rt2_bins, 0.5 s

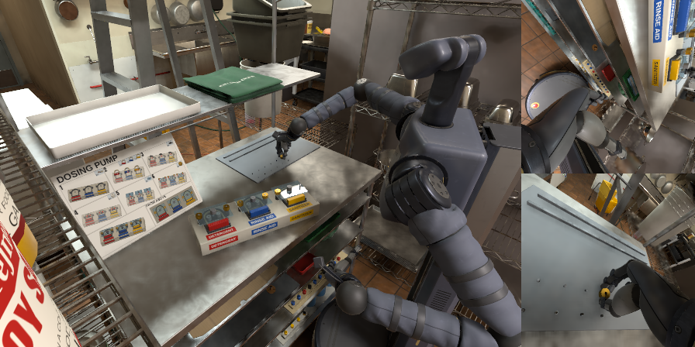R 595 -369 24, 0 0 -100, 76 -65 0, 14, tips 15 31 124, 24 59 126, 6 60 125, -10 40 64, -21 40 57. L 193 175 52, -13 -99 -5, -51 3 86, 96, tips 15 12 123, 21 -106 124, 4 -106 125, -13 -107 122, -28 -104 102. Base. Camera 169 838 771, 34 -76 -56, -92 -40 -1

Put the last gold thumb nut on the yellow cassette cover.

0 109 159 148 128 128 131 254 128 128 128 128 128 128 128 128 128 128 128 125 127 129 125 128 128 128 128 128 128 0 128 128 128 128 128 128 128 128 128 128 128 128 128 128 128 128 128 128
